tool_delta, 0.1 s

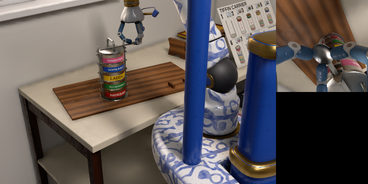R -28 477 1357, 3 100 -6, -54 -3 -84, 25, tips 0 -22 132, 20 11 133, -15 8 132. Camera 1531, -1 46 89, 100 3 0

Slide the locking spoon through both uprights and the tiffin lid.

R499503499500499500485t500516490i476482473m516494488
